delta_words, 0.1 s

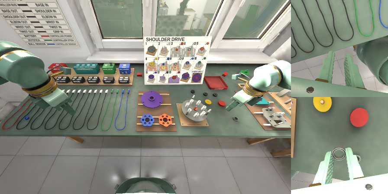R 440 422 273, 0 100 0, 88 0 47, 24. L -304 336 204, 0 100 0, 85 0 -52, 20. Base. Head 0 51. Camera 494, 0 78 63, 100 0 0

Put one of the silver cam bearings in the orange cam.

R left 44 up 23 ccw 6 close 24 L right 0 tipaway 0 B500500500
